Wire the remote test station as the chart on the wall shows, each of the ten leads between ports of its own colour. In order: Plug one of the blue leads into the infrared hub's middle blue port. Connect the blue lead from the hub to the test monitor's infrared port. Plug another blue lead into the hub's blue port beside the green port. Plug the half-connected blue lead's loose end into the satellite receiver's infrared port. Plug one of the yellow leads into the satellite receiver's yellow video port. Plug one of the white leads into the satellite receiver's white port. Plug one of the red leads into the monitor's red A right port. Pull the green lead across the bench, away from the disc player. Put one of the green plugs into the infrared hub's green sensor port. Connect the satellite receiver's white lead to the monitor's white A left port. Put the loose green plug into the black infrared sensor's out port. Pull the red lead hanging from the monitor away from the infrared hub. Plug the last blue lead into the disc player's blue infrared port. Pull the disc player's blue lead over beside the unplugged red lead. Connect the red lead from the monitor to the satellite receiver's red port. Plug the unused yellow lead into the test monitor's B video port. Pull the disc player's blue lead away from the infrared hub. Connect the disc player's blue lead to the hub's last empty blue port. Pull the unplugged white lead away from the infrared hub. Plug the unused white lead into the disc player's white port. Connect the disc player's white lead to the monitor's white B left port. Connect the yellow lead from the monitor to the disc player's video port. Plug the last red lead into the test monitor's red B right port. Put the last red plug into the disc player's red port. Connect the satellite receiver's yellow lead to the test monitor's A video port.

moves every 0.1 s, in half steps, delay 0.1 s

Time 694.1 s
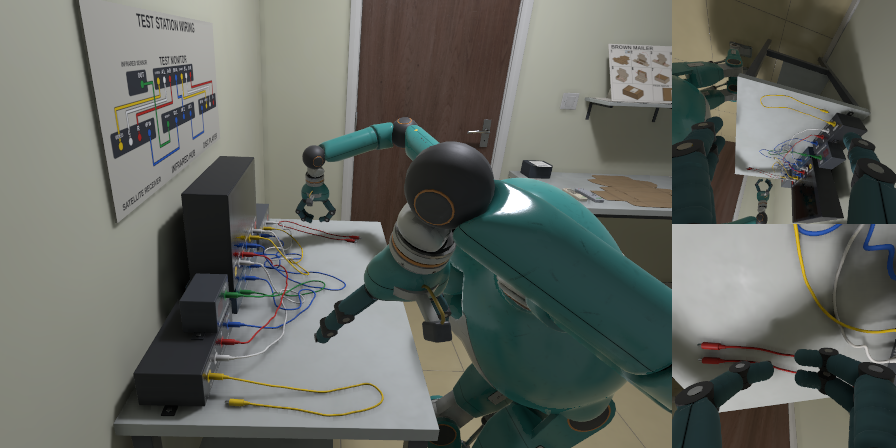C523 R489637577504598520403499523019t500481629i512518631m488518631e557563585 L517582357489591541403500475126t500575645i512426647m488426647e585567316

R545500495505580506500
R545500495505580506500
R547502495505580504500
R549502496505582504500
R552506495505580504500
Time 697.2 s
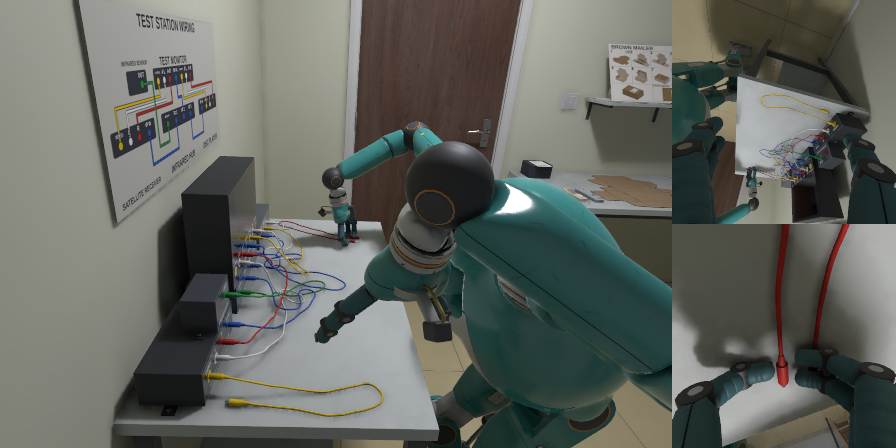C523 R516655577526596506530486594018t500483628i512518630m488518630e566566589 L517582357489591541403500475126t500575645i512426647m488426647e586567316

hold
Rt500497503
Rt500501503i500496501m500496501
Rt500502502
Rt500502502i500495500m500496500
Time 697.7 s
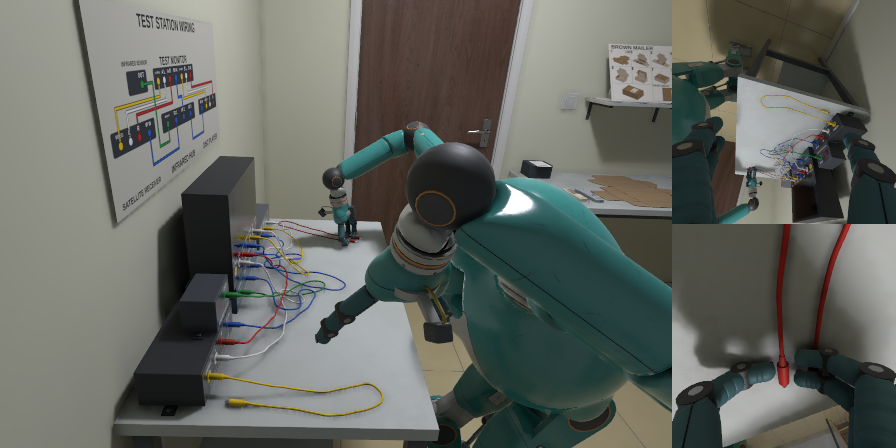C523 R516655577525597506530486594015t500484628i512517630m488516630e567566589 L517582357489591541403500475126t500575645i512426647m488426647e586567316

Rt500502501i500495500m500495500
Rt500502502m500495500
Ri500496501m500495500
Rt500497502i500496501m500499500
Ri500496501m500501500
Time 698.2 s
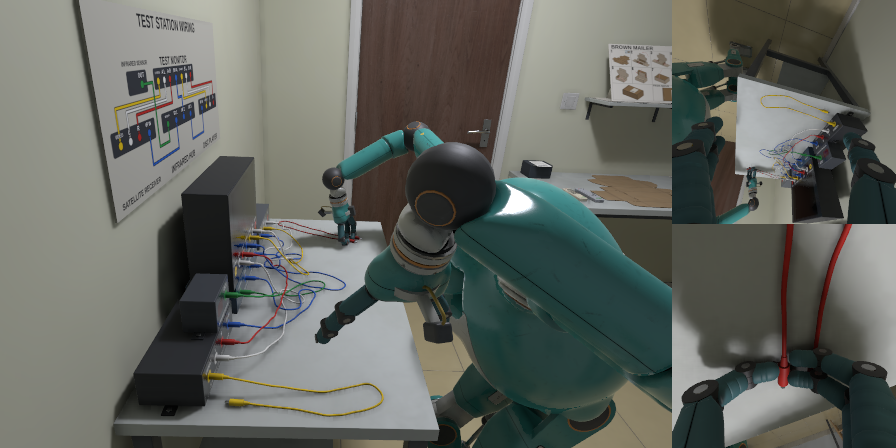C523 R516655577525597506530486594007t500487628i512512630m488510631e567566589 L517582357489591541403500475126t500575645i512426647m488426647e586567316

Ri500496501
R502510501i500496501
Ri500496501
hold
Rt500502501i500500501m500497499
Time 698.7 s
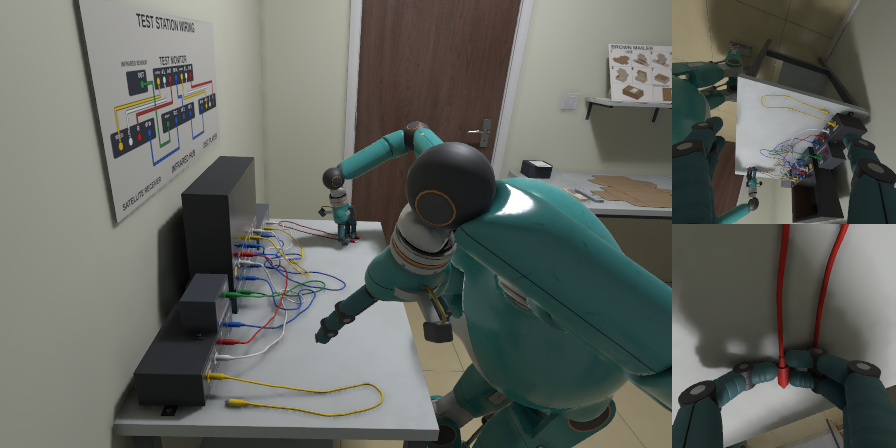C523 R516655577525597506530486594007t500485628i512509629m488511631e567566589 L517582357489591541403500475126t500575645i512426647m488426647e586567316

Rt500506498i500497499m500493497
Rt500510495i500493496m500490494
Rt500511494i500491496m500490494
R502508501
R502498501
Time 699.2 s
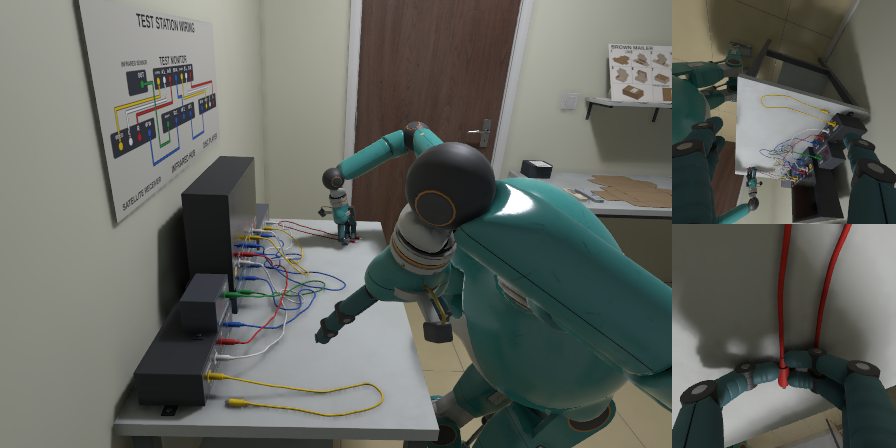C523 R516656577525597506530486594005t500487627i512508629m488510630e567566589 L517582357489591541403500475126t500575645i512426647m488426647e586567316

R502486501m500489494
R502472501t500510495m500490495
R500466500t500508496i500494498m500492496
R500478500
hold
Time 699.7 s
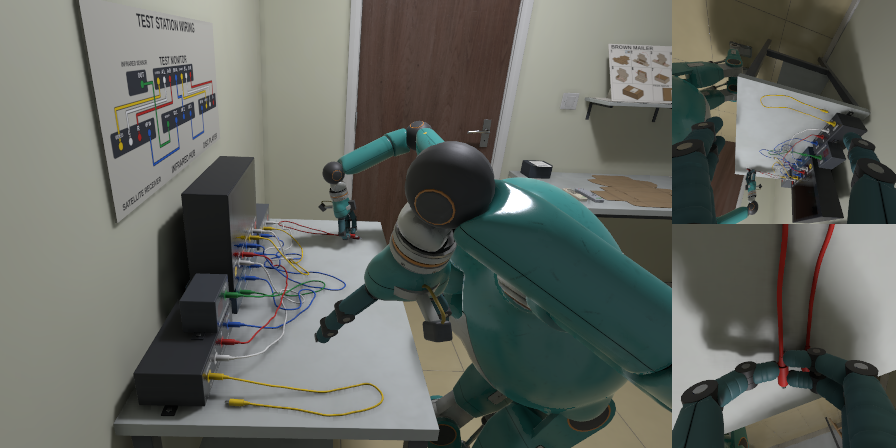C523 R516650577525596506530486594004t500487629i512507630m488510631e569566589 L517582357489591541403500475126t500575645i512426647m488426647e586567316

Rt500509496m500491496
hold
hold
R495484496500488500500
R488470490500472500500
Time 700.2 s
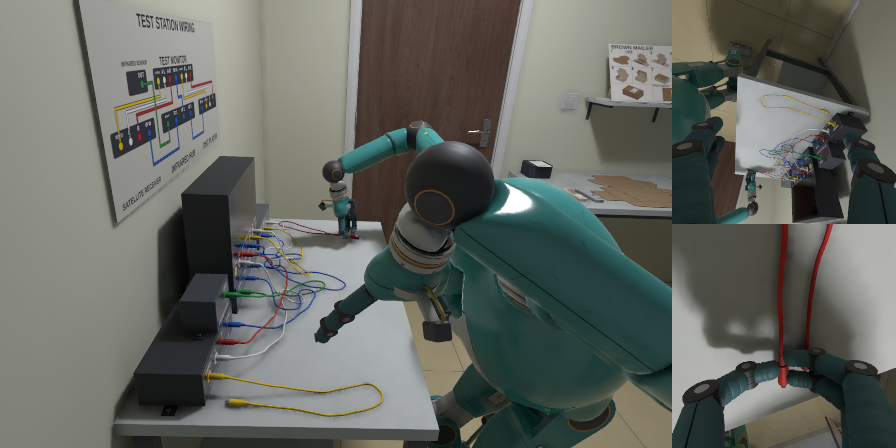C523 R516649577526596506529486595004t500487630i512508630m488510631e569566589 L517582357489591541403500475126t500575645i512426647m488426647e586567316

R479464481502456499500t500510494i500493496
R470464474502444499500
R463466470502432501500
R460470467502424501500
R460476467502422501500i500492496m500490495
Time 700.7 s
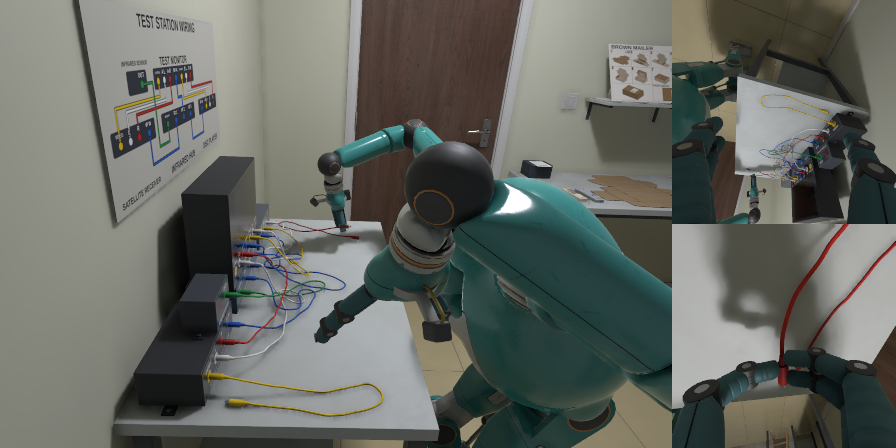C523 R508640571518596520478484596004t500487630i512508630m488510631e565564588 L517582357489591541403500475126t500575645i512426647m488426647e586567316

R461482469502422501500
R463488470501420502500t500511493i500491495m500489494
R465490471501420502500t500513492i500490494m500488493
R465492471501422502500e497492497
R465494471501422504500t500514491i500490494e502492499
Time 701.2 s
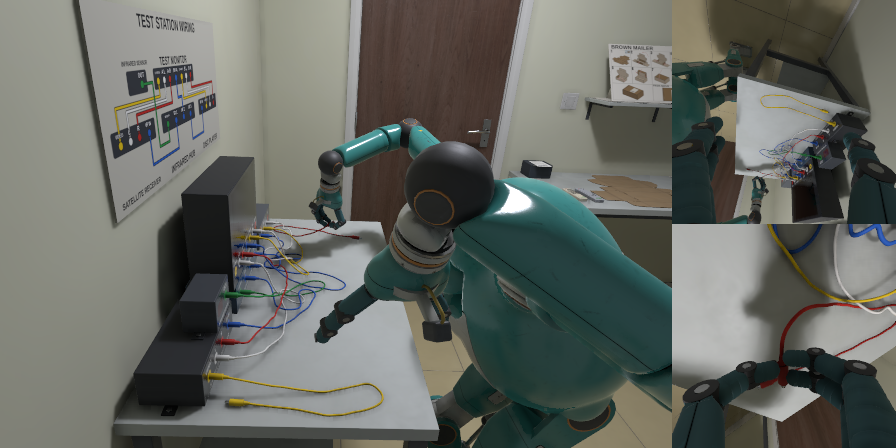C523 R497635563497596529418481554004t500487630i512507630m488509632e560564586 L517582357489591541403500475126t500575645i512426647m488426647e586567316

R465492471499420504500m500487492e510498503
R466492473499420502500e510500503
R466494475499420504500e510500503
R464494474497420503500
R464492474497420503500t500513492i500491495m500488493
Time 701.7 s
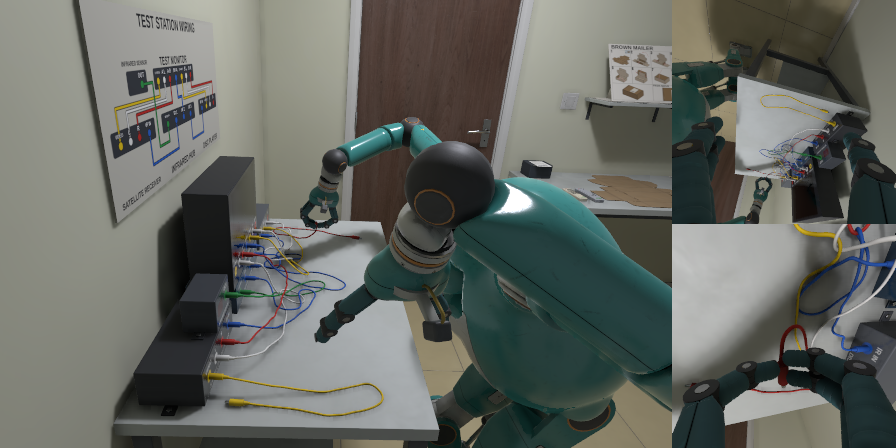C523 R487633555475595518404478482003t500487630i512507630m488509632e561563586 L517581357489591541403500475126t500575645i512426647m488426647e586567316

R464492473497420503500t500512493m500489494
R461492471497420503500t500510494i500493496m500490495
R459492471498420501500
R455488470498420501500
R453486469495422503500i500492496e461496484
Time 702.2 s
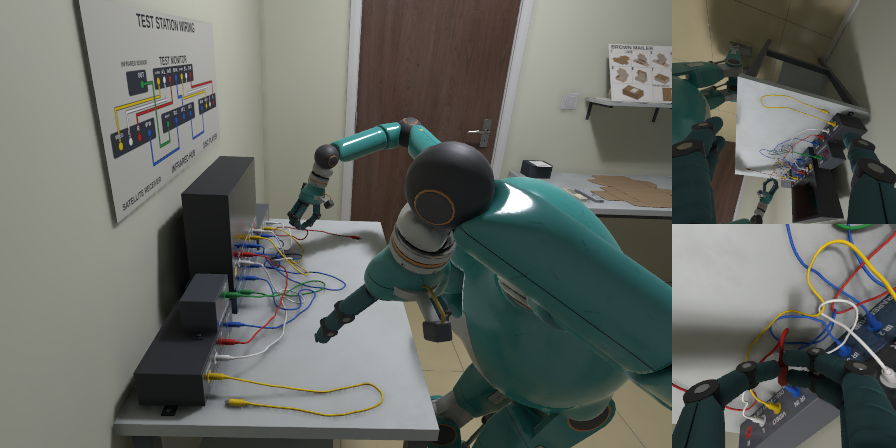C523 R476631546468595493444475421004t500487630i512507630m488509632e560563586 L517582357489591541403500475126t500575645i512426647m488426647e586566316

R451486469496426501500e452494479
R450484470498434501500e445498475
R450492479498450501500t500511493m500489494e445500473
R451500489499466502500m500490494
R457500496499482502500
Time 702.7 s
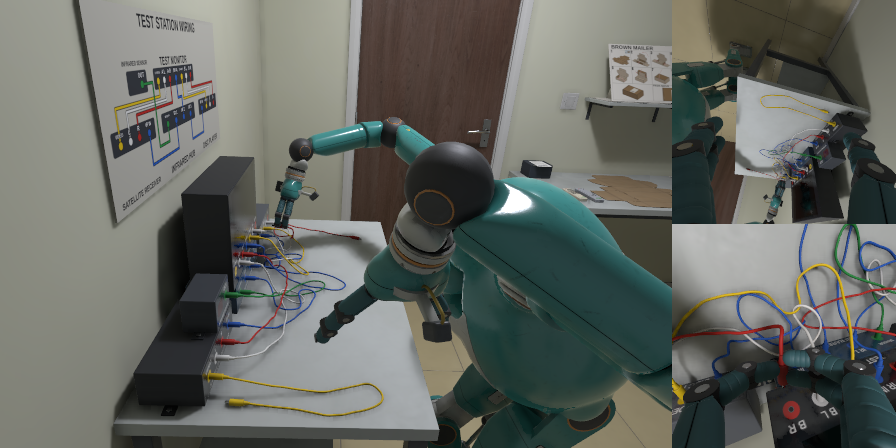C523 R462627539478594474497472404004t500487630i512507631m488509632e546562580 L517582357489591541403500475126t500575645i512426647m488426647e586567316

R466502500500494500500
R483502501
R496500501
hold
hold
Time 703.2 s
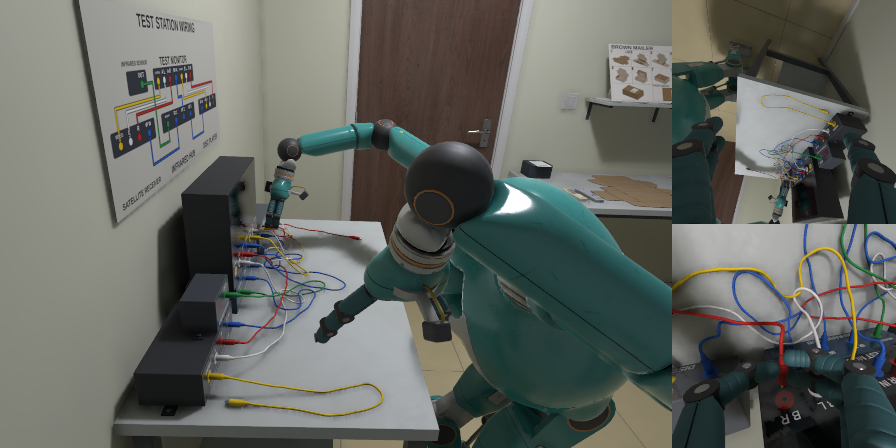C523 R456628538479594473502472404004t500487630i512507631m488509632e540564576 L517582357489591541403500475126t500575645i512426647m488426647e586567316

R492498500t500512492i500491494m500489493
R484496499m500488493
R482498499
R483500501i500491495
R485500500
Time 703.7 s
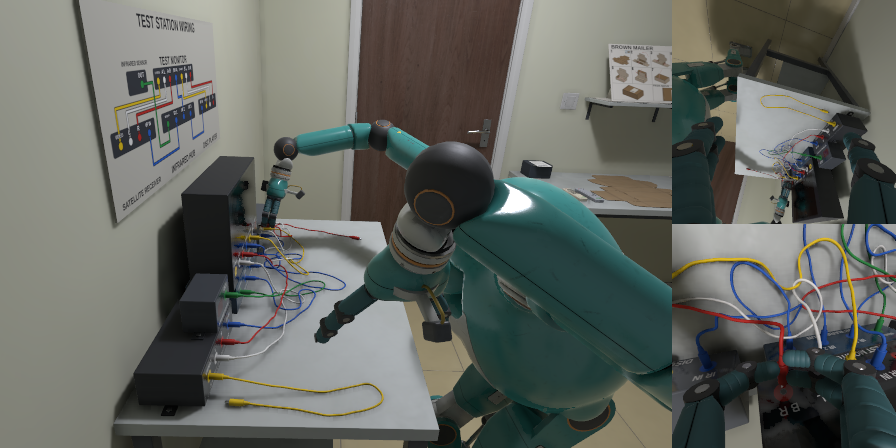C523 R453627538479594473502472404003t500487630i512507630m488509632e537564575 L517582357489591541403500475126t500575645i512426647m488426647e586567316

R490500499t500513492
R491500502
R491500502
R487500500t500513491i500490494
R485500500t500515490i500489494m500486492
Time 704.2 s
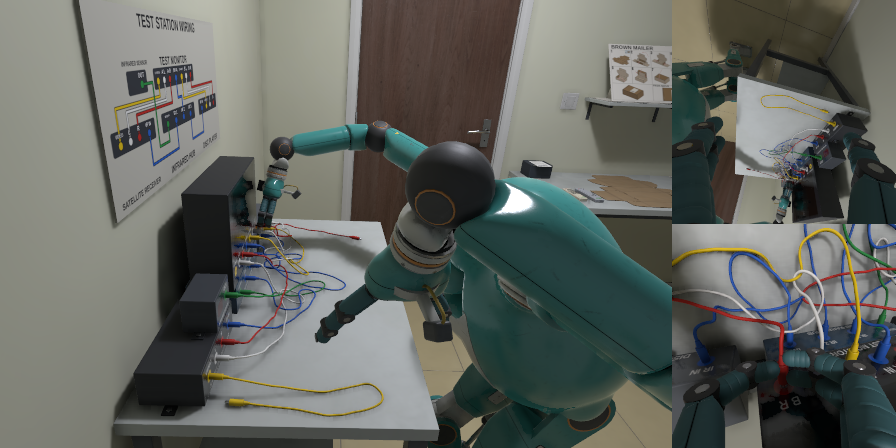C523 R451627538479594473502472404003t500487630i512507630m488509632e535565573 L517582357489591541403500475126t500575645i512426647m488426647e586567316

R481498501t500516489i500488493m500485491
R479498500t500517488i500487492m500484490
R479498500
hold
R494498500
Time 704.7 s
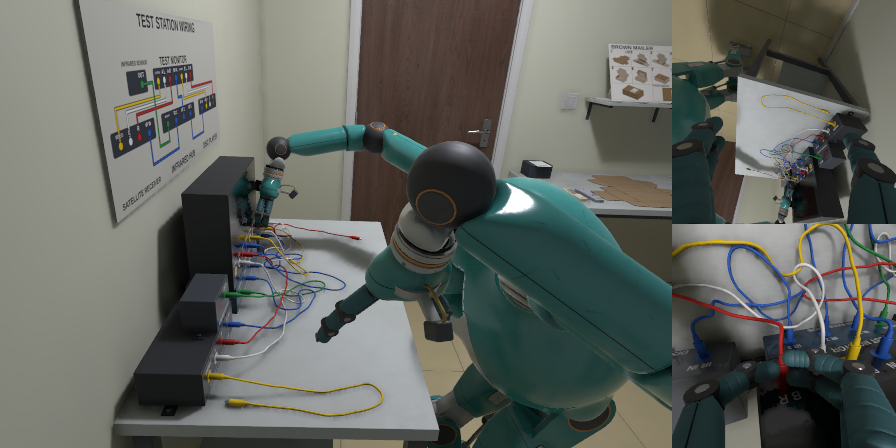C523 R449627538480594473502472404003t500487630i512507631m488509632e533565571 L517582357489591541403500475126t500575645i512426647m488426647e586567316

R502500501
hold
R502500499t500516489i500488493m500485491
Rt500514491i500490494m500487492
Rt500513492i500491495m500488493
Rt500513491i500491494
Rt500509493i500495496m500492494
Rt500501498i500504499m500501497
Rt500495500i500510500m500507498
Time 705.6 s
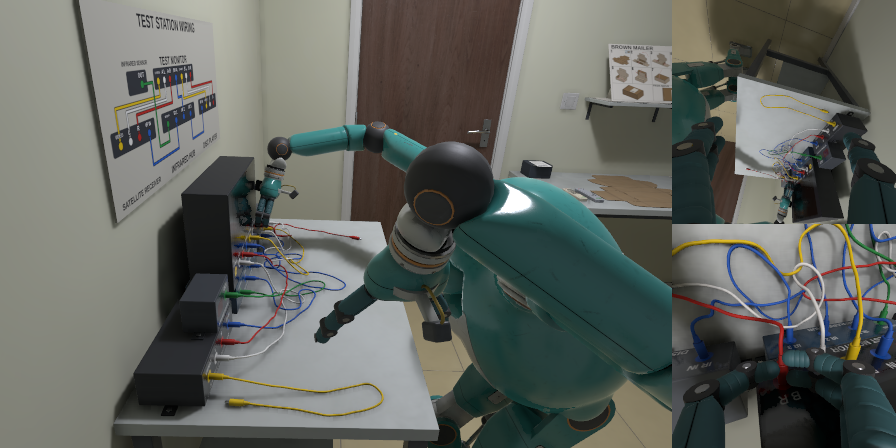C523 R449627538479594473502472404003t500487630i512507631m488509632e534565572 L517582357489591541403500475126t500575645i512426647m488426647e586567316

Rt500493500i500511500m500509499
hold
Rt500497500m500504501
Ri500501500m500501500
R501496502
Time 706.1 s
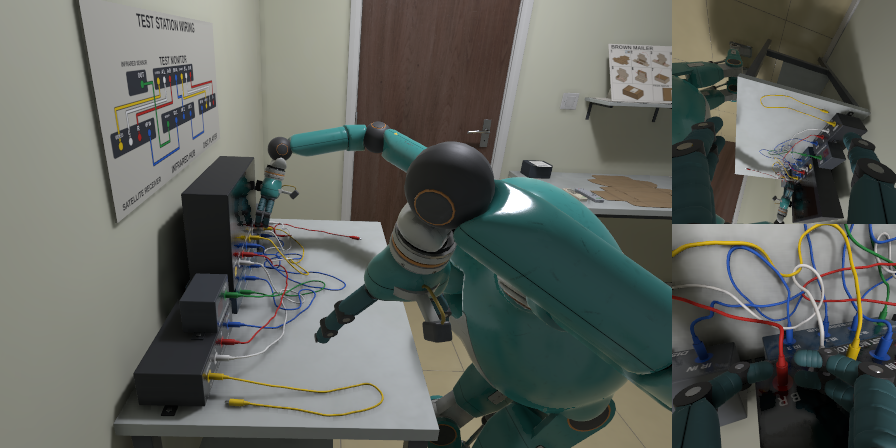C523 R449627538479594473502472404020t500481630i512518630m488518630e534565572 L517582357489591541403500475126t500575645i512426647m488426647e586567316

R507484504t500501500
R519472508
R534466510500512500500
R550470513502530499500
R561482514502550499500e565476532
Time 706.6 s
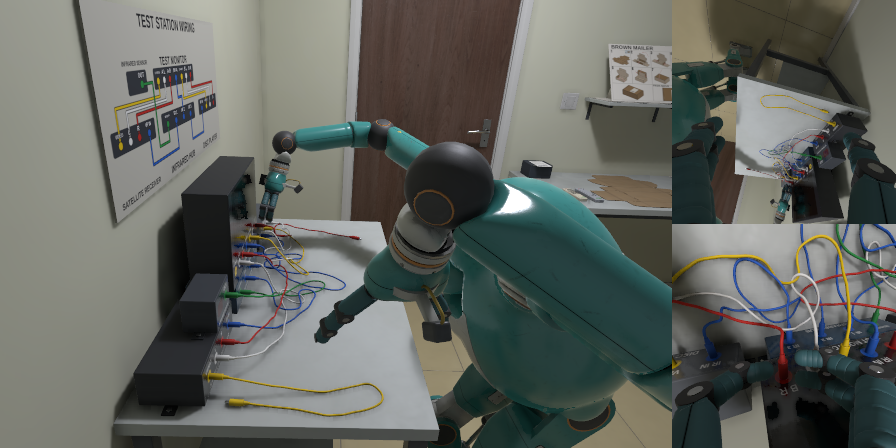C523 R453622540478594473498472404019t500481630i512518630m488518630e539563575 L517582357489591541403500475126t500575645i512426647m488426647e586567316

R566494516502564499500
R562500515502572499500
R559504514503576497500
R553504512503578497500
R549502511501578498500
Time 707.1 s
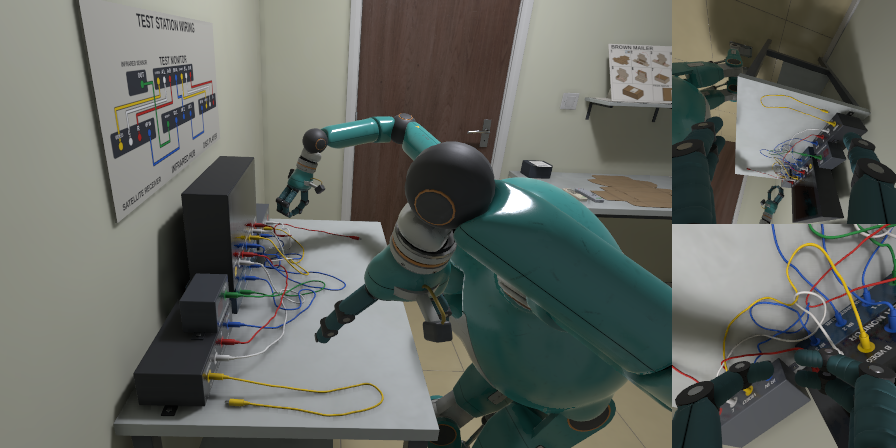C523 R470620544469595493444475421019t500481630i512518630m488518630e555560583 L517582357489591541403500475126t500575645i512426647m488426647e586567316

R547504510501578496500
R547504512501578496500
R543504509501578496500
R543504511501578496500
R541504510499578496500e492490493
